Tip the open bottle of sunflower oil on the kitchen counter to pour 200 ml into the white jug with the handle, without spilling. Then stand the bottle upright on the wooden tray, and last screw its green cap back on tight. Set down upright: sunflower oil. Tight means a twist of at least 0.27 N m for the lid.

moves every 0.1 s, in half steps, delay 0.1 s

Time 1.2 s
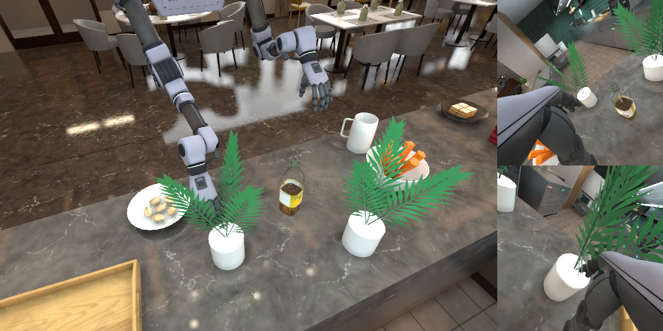C542 R465677395500600500539500408096t515488623i526605624m505606625r484606622l460602603e425593483 L556619477500600500461500592096t515512623i526395624m505394625r484394622l460398603e516599569

hold
R483500504500502498500 L505510497
R460498510501504494500 L511526492
R431498516499508490500 L518544486
R408498519500510488500 L525558481
R396500519500512486500 L527566478
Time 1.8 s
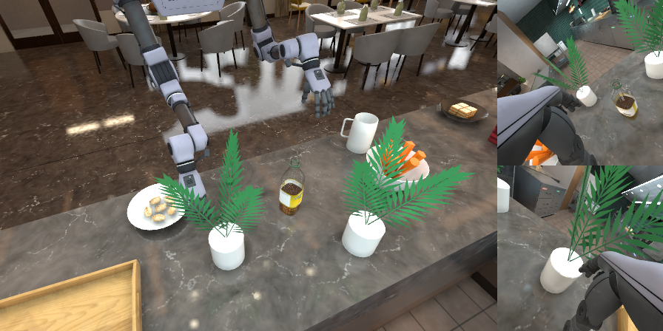C542 R457676397505600500536498407096t515488623i526605624m505606625r484606622l460602603e419597489 L558625475500600500460500592096t515512623i526395624m505394625r484394622l460398603e517599568

R394500517500514484500 L530572476
R394506509501516480500 L532578474
R395514497501518476500 L534582473
R399522485502522474500 L537586471
R402528478502524474500 L539588471
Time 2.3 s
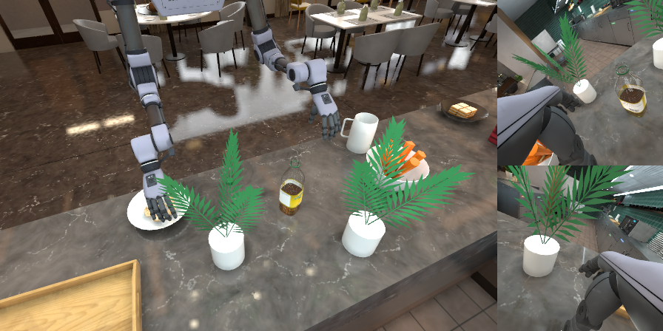C542 R426678400524597498520493402096t515488623i526605624m505606625r484606622l460602603e396602498 L568648468499600500461499592096t515512623i526395624m505394625r484394622l460398603e517600561

R422526479501520478500 L530572476
R450516483500512484500 L519548482
R477508493499506492500 L511524492
hold
hold
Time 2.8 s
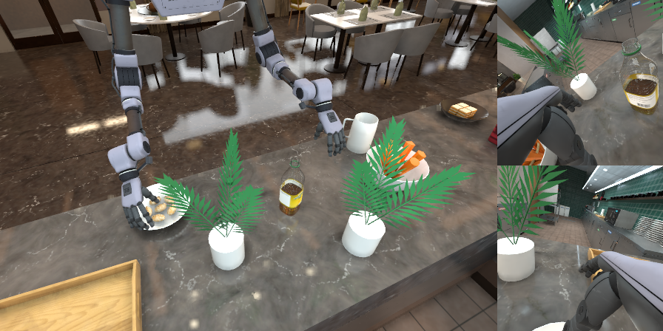C542 R412682395538592494506491401096t515488623i526605624m505606625r484606622l460602603e383601493 L574662463499600500461500592096t515512623i526395624m505394625r484394622l460398603e519600551

L500500500
hold
B499503500
B497509500
B495518501
B493528502
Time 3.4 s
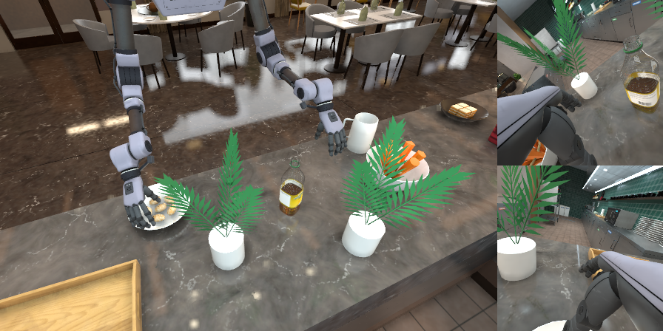C542 R414682397538592494506491401096t515488623i526605624m505606625r484606622l460602603e384601494 L576662465500600500460500592096t515512623i526395624m505394625r484394622l460398603e520600552

B490537502
B487545502
B486551502
B485556502
B483560502
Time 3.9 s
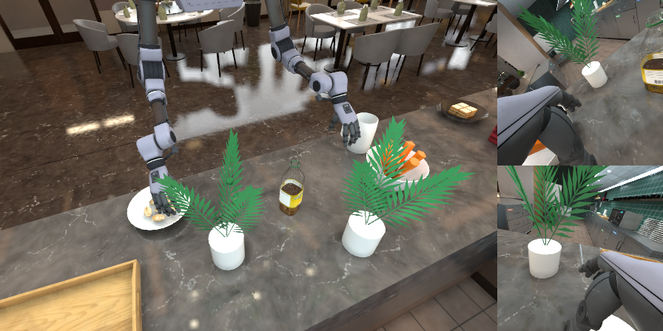C542 R434682412538592495507491401096t515488623i526605624m505606625r484606622l460602603e402601507 L595662481500600500460500592096t515512623i526395624m505394625r484394622l460398603e537600566

B482562502
B481565503
B482566503
B482565503
B483561503
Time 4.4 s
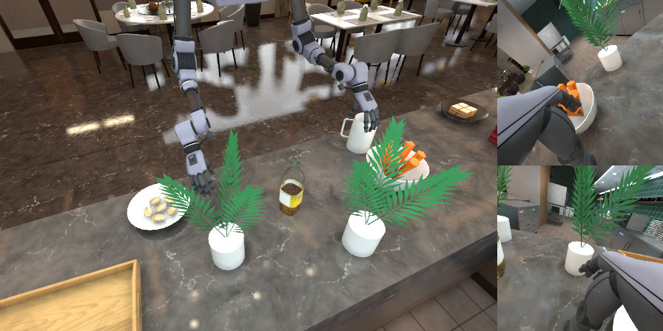C542 R464683436538592495508491401096t515488623i526605624m505606625r484606622l460602603e430601530 L625662506500600500459500591096t515512623i526395624m505394625r484394622l460398603e565600590

B484558502
B485554502
B487546502
B489539502
B491531501
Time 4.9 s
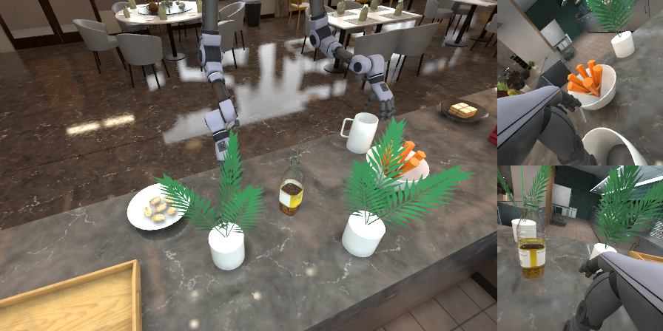C542 R487683454538592495508491401096t515488623i526605624m505606625r484606622l460602603e455601550 L647662525500600500458500591096t515512623i526395624m505394625r484394622l460398603e590600611

B494522501
B496513501
hold
hold
hold
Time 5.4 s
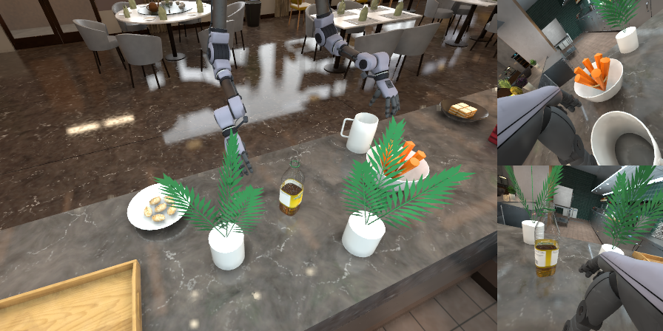C542 R495683461538592495509491401096t515488623i526605624m505606625r484606622l460602603e463601557 L655662533500600500458500591096t515512623i526395624m505394625r484394622l460398603e598600619

hold
hold
hold
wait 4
Re495510505 Le501510504
R500498500 L500498500
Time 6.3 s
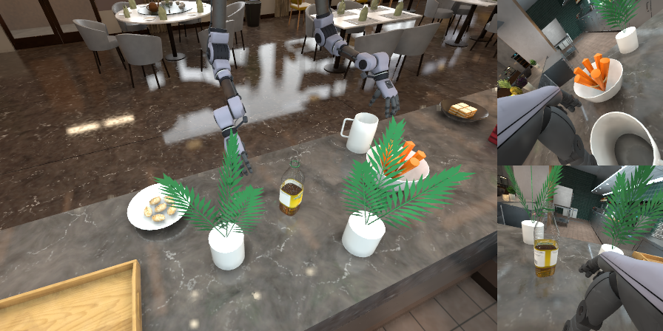C542 R495682460538592495509491401096t515488623i526605624m505606625r484606622l460602603e463601557 L655662533500600500458500591096t515512623i526395624m505394625r484394622l460398603e598600619

Re493516509 Le501516504
Re493518509 Le503516505
Re493520509 Le503520505
Re493520509 Le503518505
Re491522509 Le503520505
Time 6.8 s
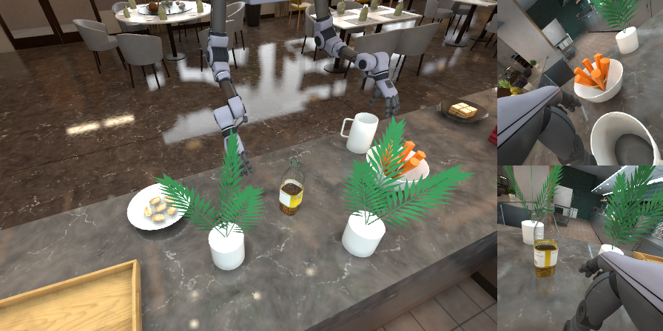C542 R495682460538592495509491401096t515488623i526605624m505606625r484606622l460602603e461605559 L655662533500600500458500591096t515512623i526395624m505394625r484394622l460398603e598604620

Re491524509 Le503522505
Re491526509 Le505524505
Re488528510 Le505528505
Re488530510 Le507528505
Re489532508 Le507530505
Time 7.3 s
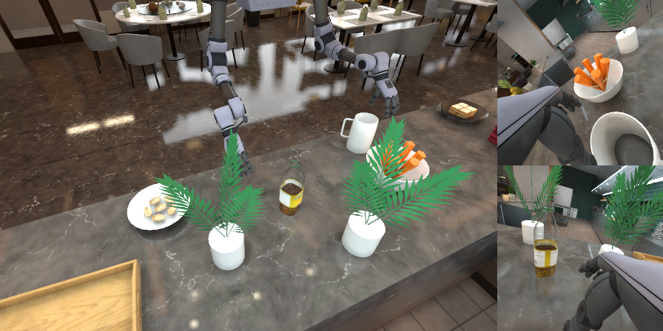C542 R495682460538592495509491401096t515488623i526605624m505606625r484606622l460602603e459612561 L655662533500600500458500591096t515512623i526395624m505394625r484394622l460398603e599610621

Re489532508 Le507532505
Re487534508 Le509532505
Re487534506 Le510534503
Re487536506 Le512534504
Re485538506 Le512536504
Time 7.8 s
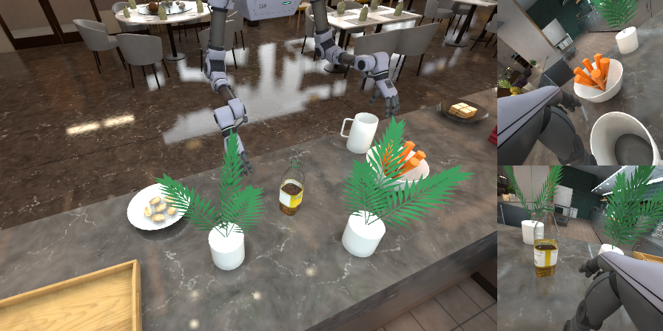C542 R495682461538592495509491401096t515488623i526605624m505606625r484606622l460602603e456621564 L655662533500600500458500591096t515512623i526395624m505394625r484394622l460398603e601619623

Re485536504 L500498500e514536502
Re486538502 Le514536502
Re488536502 Le514534500
Re488536500 Le514534500
Re486536500 Le514534498
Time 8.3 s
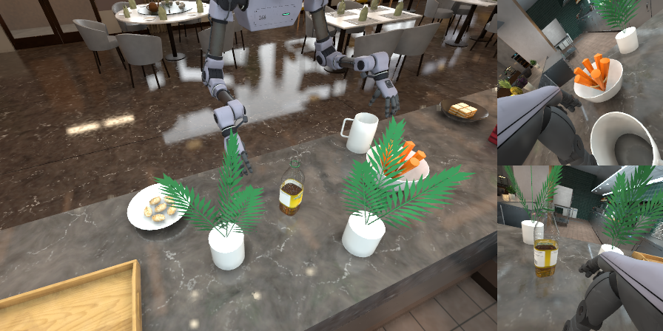C542 R495682460538592495509491401096t515488623i526605624m505606625r484606622l460602603e452631565 L655661533500600500458500591096t515512623i526395624m505394625r484394622l460398603e605629623

Re486536498 Le516534498
Re486536498 Le516534498
Re486538496 Le517534496
Re487536494 Le517534496
Re487536494 Le519534495
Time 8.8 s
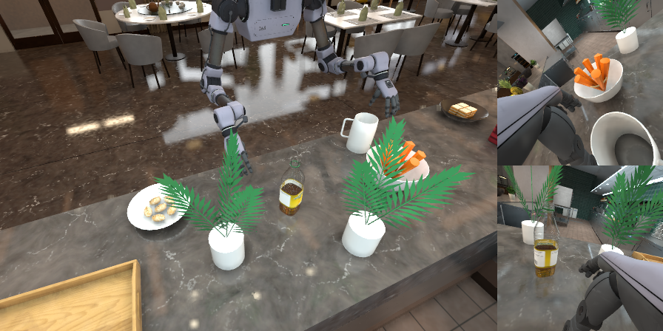C542 R495682461538592495509491401096t515488623i526605624m505606625r484606622l460602603e449642565 L655661533500600500458500591096t515512623i526395624m505394625r484394622l460398603e609638623

Re487536492 Le519532495
Re487536492 Le519532495
Re487534490 Le519532493
Re487536490 Le519532493
Re488534488 Le519530493
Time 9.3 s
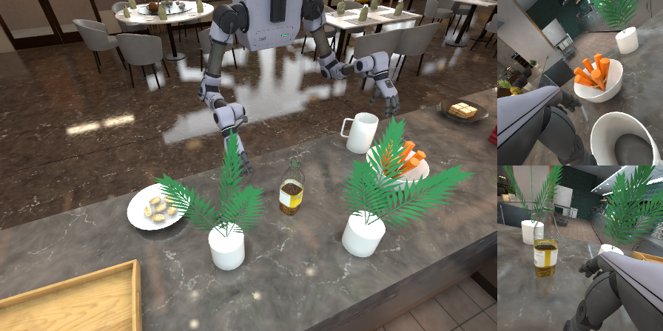C542 R495682460538592495509491401096t515488623i526605624m505606625r484606622l460602603e445651563 L655661533500600500458500591096t515512623i526395624m505394625r484394622l460398603e614647622

Re486534488 Le520530491
Re486534486 Le520530491
Re486534486 Le520530489
Re486532484 Le520528489
Re486532484 Le520528489
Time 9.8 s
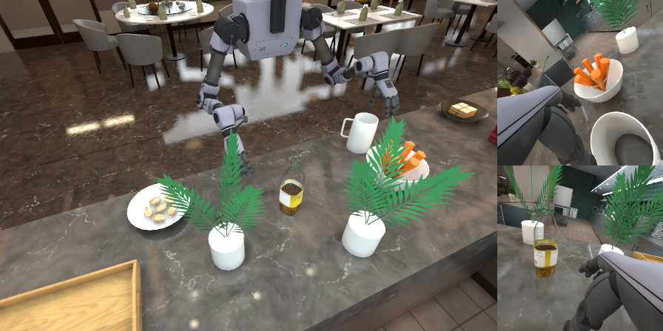C542 R495682460538592495509491401096t515488623i526605624m505606625r484606622l460602603e441661560 L655661533500600500458500591096t515512623i526395624m505394625r484394622l460398603e620655619

Re486530482 Le520526489
Re486530482 Le520526487
Re487530480 Le520526487
Re487530480 L500502500e518526484
Re487530480 Le518526484
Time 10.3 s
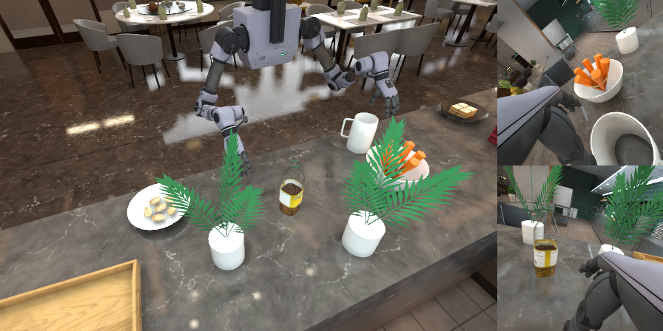C542 R495682460538592495509491401096t515488623i526605624m505606625r484606622l460602603e438669555 L655661533500600500458500591096t515512623i526395624m505394625r484394622l460398603e625663616

Re487528478 Le518524484
Re487528478 Le519524482
Re487526478 Le517522482
Re489520480 Le514520484
Re490518482 Le512516486
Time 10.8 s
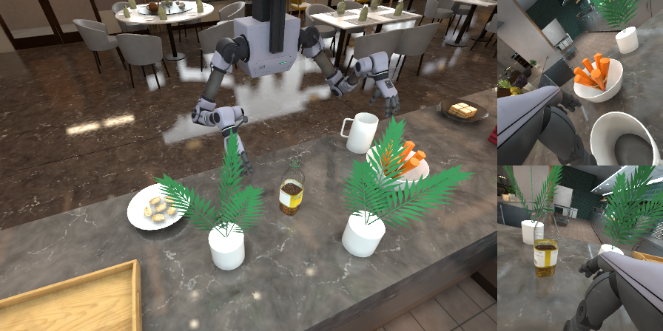C542 R495682460538592495509491401096t515488623i526605624m505606625r484606622l460602603e434677549 L655662533500600500458500591096t515512623i526395624m505394625r484394622l460398603e630670612

R500502500e492516487 Le510514487
Re492514487 Le508514487
Re494512487 Le508512489
Re494510489 Le507510491
Re495510489 L500502500e505510491
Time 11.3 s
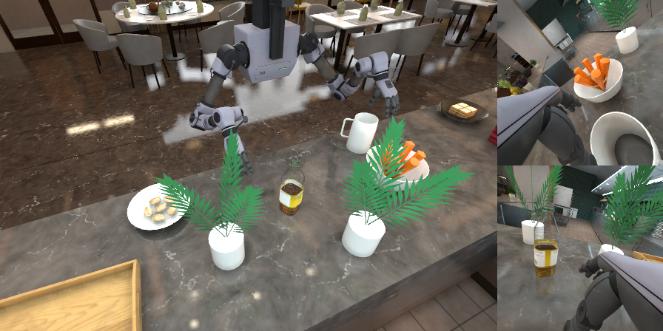C542 R495682460538592495509491401096t515488623i526605624m505606625r484606622l460602603e432681545 L655662533500600500458500591096t515512623i526395624m505394625r484394622l460398603e633673608

Le503510492
hold
Re497506495 Le503506494
hold
R500502500
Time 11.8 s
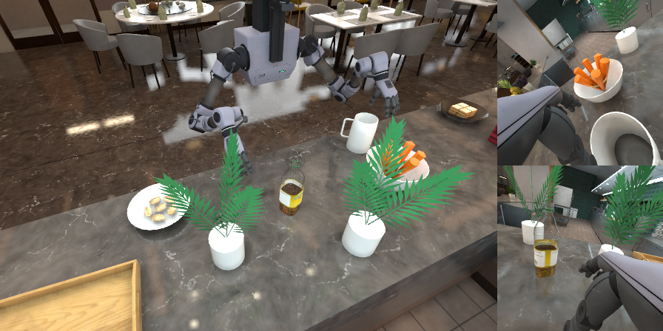C542 R495682460538592495509491401096t515488623i526605624m505606625r484606622l460602603e431683543 L655662533500600500458500591096t515512623i526395624m505394625r484394622l460398603e634675606

hold
R500502500
hold
hold
R508502489501502492500
R515506478501502482500
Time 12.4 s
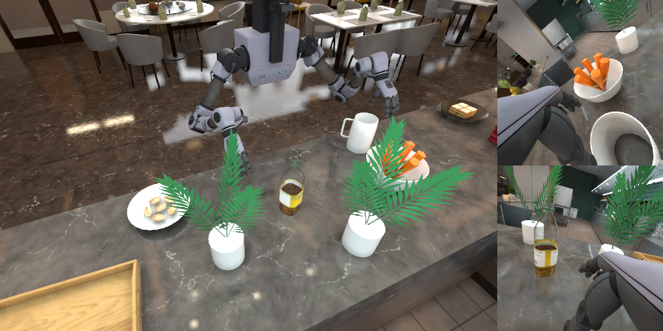C542 R495682460538592495509491401096t515488623i526605624m505606625r484606622l460602603e431684543 L655662533500600500458500591096t515512623i526395624m505394625r484394622l460398603e634676606

R521508467500502474500
R524512461501504468500
R526512459503504466500
R528512460501504464500
R526510461501504464500
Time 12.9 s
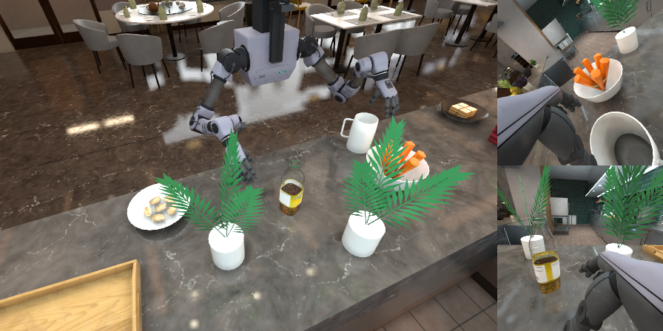C542 R501684453557582495505491401096t515488623i526605624m505606625r484606622l460602603e432684542 L655662533500600500458500591096t515512623i526395624m505394625r484394622l460398603e634676606

R523510467501506464500
R520510471501506464500
R520512473501504464500
R518512472501504466500
R516510474501504466500
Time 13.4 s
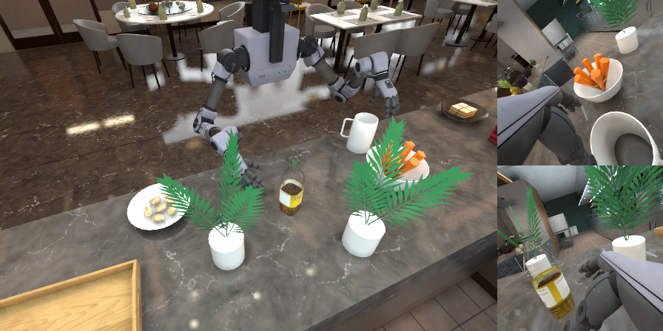C542 R509686442583556494498493400096t515488623i526605624m505606625r484606622l460602603e437687542 L655662533500600500458500591096t515512623i526395624m505394625r484394622l460398603e634676606

R516510476501504464500
R515508478501504466500
R515510478503506466500
R516510476503506466500
R518510476501504466500
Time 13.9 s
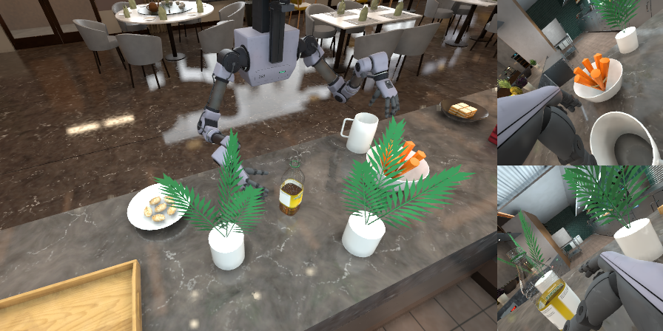C542 R514687436595529492493495400096t515488623i526605624m505606625r484606622l460602603e442689541 L655662533500600500458500591096t515512623i526395624m505394625r484394622l460398603e634676606

R515510478501504468500
R510508483501504476500
R506504489502502484500
R503502494
hold
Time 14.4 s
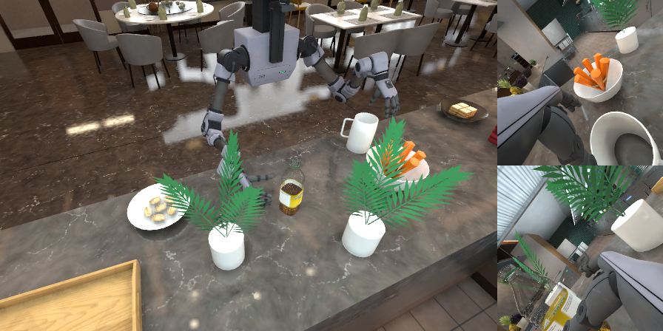C542 R518689430599501489489500401096t515488623i526605624m505606625r484606622l460602603e447689538 L655662533500600500458500591096t515512623i526395624m505394625r484394622l460398603e634676606

hold
hold
hold
R516500498
R537500495
R555500494
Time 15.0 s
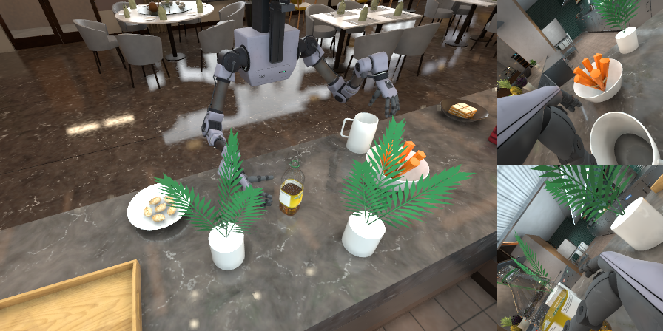C542 R519689430599500489489500401096t515488623i526605624m505606625r484606622l460602603e449690538 L655662533500600500458500591096t515512623i526395624m505394625r484394622l460398603e634676606

R566500491
R572498490
R570500492
R562500493
R549500495500500500500
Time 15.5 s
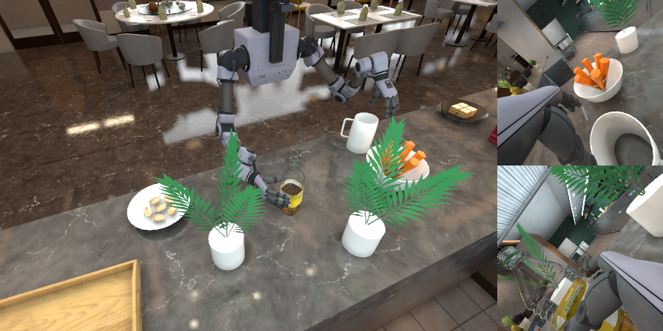C542 R535688428599500489489500401096t515488623i526605624m505606625r484606622l460602603e467693536 L655662533500600500458500591096t515512623i526395624m505394625r484394622l460398603e634676606

R535498495
R521500495
R508500497
R502500500
Rt500501500
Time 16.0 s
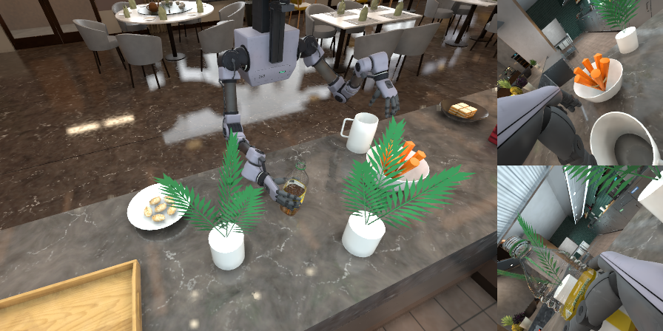C542 R545688427599500489489500401096t515487623i526606624m505606625r484606622l460602603e475692535 L655662533500600500458500591096t515512623i526395624m505394625r484394622l460398603e634676606

hold
hold
Rt500505502m500498500r500498500l500499501
Rm500495500r500495500l501497502
Rm500495500
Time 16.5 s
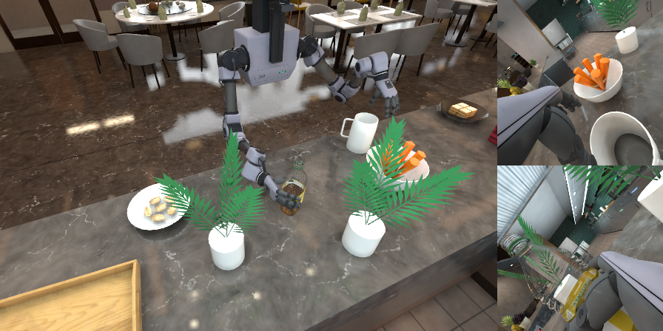C542 R545688427599500489489500401096t515488623i526606624m505606625r484606622l460602603e475692535 L655662533500600500458500591096t515512623i526395624m505394625r484394622l460398603e634676606

Rm500495500r500495500l501497501
Rm500495500r500495500l500499500
Rm500495500r500495500
Rm500495500r500495500l500501500
Rt499503501m500495500r500495500
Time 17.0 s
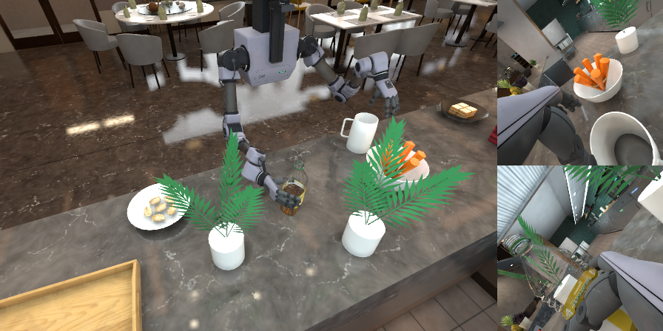C542 R545688427599500489489500401096t516489623i526607624m505597625r485597622l461598605e475692535 L655662533500600500458500591096t515512623i526395624m505394625r484394622l460398603e634676606

Rm500495500r500495500
Rm500495500r500495500l500501499
Rt500501500i500498501m500499500r500501500l500502499
Rt500517504i499490503m500496500r500502500l499503499
Rt500534504i499482504m500492499l499501500
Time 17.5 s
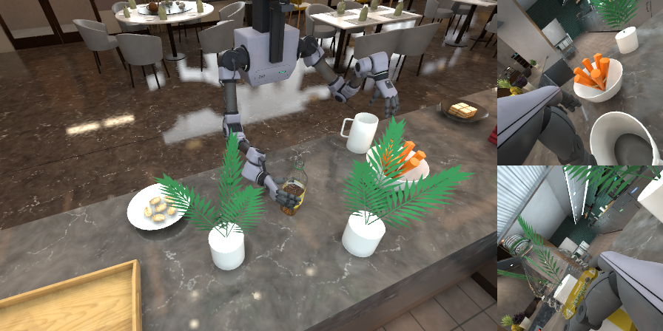C542 R545688427599500489489500401095t515489623i526607624m505592625r485592622l461600604e475692535 L655662533500600500458500591096t515512623i526395624m505394625r484394622l460398603e634676606

Rt501544502i498478505m500489499r500498500l500499501
Rt501541501i498477505r500496500l500498501
Rt501537501i498476505m500487499r500498500
Ri498476504m500486498r500499500l500497501
Ri498476504
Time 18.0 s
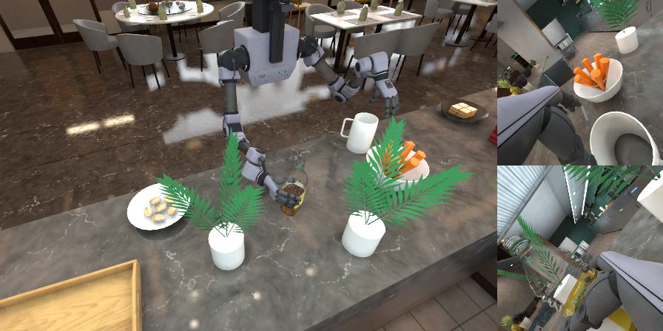C542 R545688427599500489489500401084t516499625i526604625m505591625r485592622l461599605e475692535 L655662533500600500458500591096t515512623i526395624m505394625r484394622l460398603e634676606

hold
R502496500i499480503l500497502
R502484500
R502468498
R501448496i499482504r500497501l499500500
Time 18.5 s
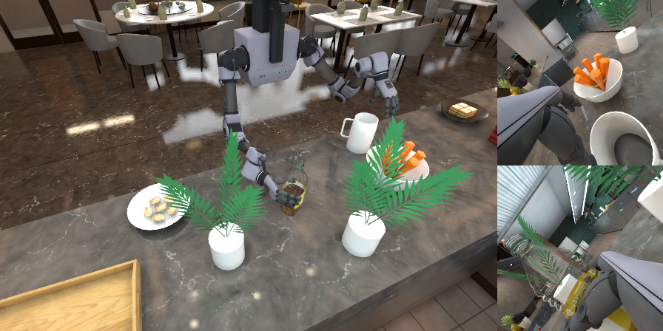C542 R545688427599501489489500401082t514499625i525601625m505592625r485593622l461598605e475693535 L655662533500600500458500591096t515512623i526395624m505394625r484394622l460398603e634676606

R500440498
R500450500498500500500t503534501i499479504r500495500l499500500
R500472500i499476505r500494500l499498501
R500486498
R500494498t504534501i499478504m500486499r500497500l499498501
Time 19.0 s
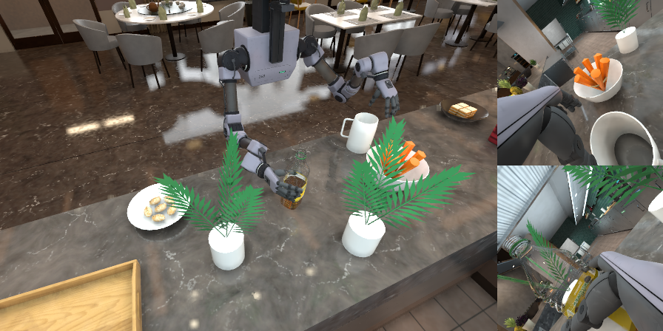C542 R545676427599500489489500401084t514498625i526604625m505592625r485592622l461600604e477692534 L655662533500600500458500591096t515512623i526395624m505394625r484394622l460398603e634676606

Ri499477504r500498500l499498501
Ri499478504l499498501
Rt504534501i499480504r500497500l499498501
Ri499480504r500496500l499498501
Ri499479504l499498501
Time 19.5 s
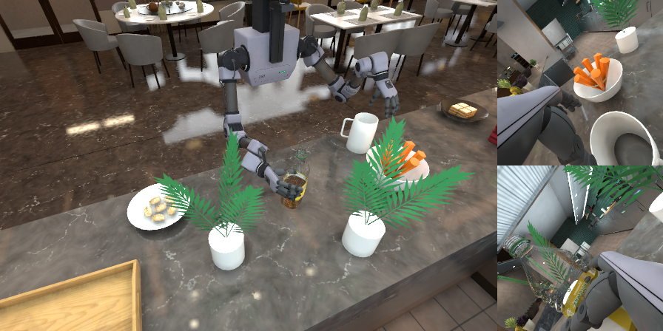C542 R545676427599500489489500401084t514499625i526603625m505592626r485593622l461599605e477692534 L655662533500600500458500591096t515512623i526395624m505394625r484394622l460398603e634676606

Rt504534501i499477504r500498500l499498501
Ri499478504l499498501
Ri499479504l498498501
R500498498i499480504l498498501
R501498496i499480504l498498501
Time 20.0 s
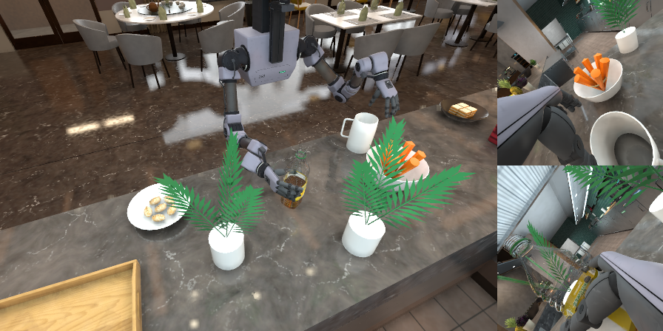C542 R545676427599500489489500401083t515499626i526603625m505592626r485592622l461599605e477692534 L655662533500600500458500591096t515512623i526395624m505394625r484394622l460398603e634676606

Ri499478504l498498501
R500496498i499478504l498498501
Ri499479504l498498501
Ri499480504l498498501
Ri499480504l498498501 B498502502
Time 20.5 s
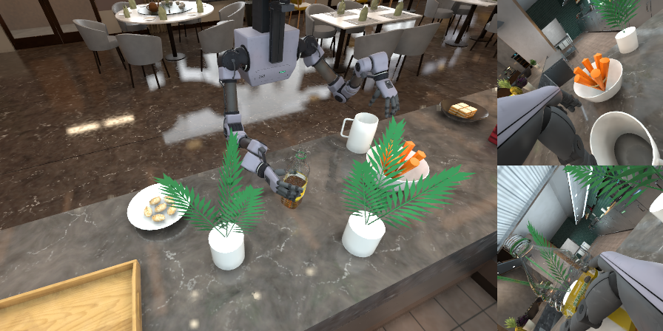C542 R545676427599500489489500401083t515499626i526602625m505592626r485592622l461599605e477692534 L655662533500600500458500591096t515512623i526395624m505394625r484394622l460398603e634676606

Rt504533501i499479504l498498501 B492509508
Ri499478504l498498501 B483519516
Ri499478504l498498501 B475528524
Rt503533501i499480504l498498501 B468535530
Ri500480504l498498501 B463540534
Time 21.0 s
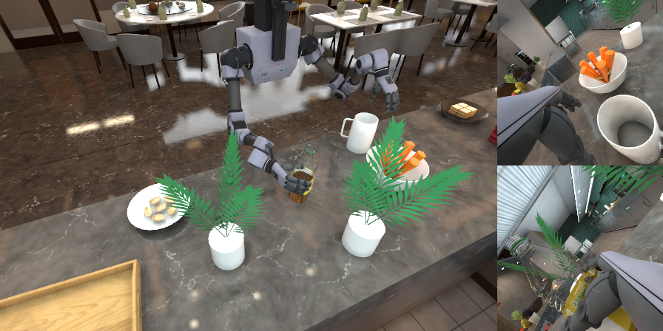C542 R556675436600500493493499400083t516499626i526602625m505592626r485592622l461599605e484692541 L662662548500600500454500589096t515512623i526395624m505394625r484394622l460398603e638676620

Ri500480504l498498501 B459545538
Ri499478504l498498501 B458546540
Ri499478504l498498501 B457547540
Ri500479504l498498501 B459544538
Ri500480504r500497501l497498501 B463540534
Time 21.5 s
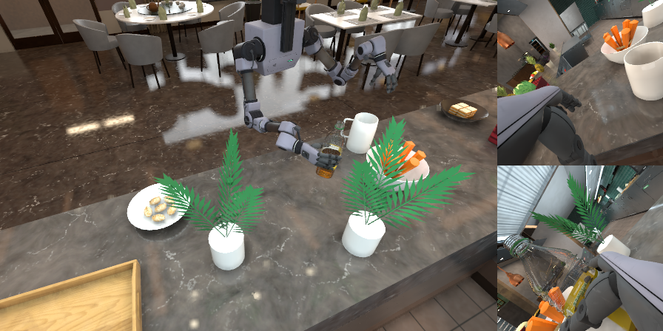C542 R592676475600499508508500400083t516499626i526602625m505592626r485592622l461599605e505692568 L680662600500600500441500581096t515512623i526395624m505394625r484394622l460398603e646676668

Ri500481504r500497501l497498501 B468534530
Ri500479504r500496500l497498501 B475527524
Ri500478504r500495500l497498501 B483519517
Ri500478504r500495500l497498501 B491510509
Ri500480504r500497500l497498501
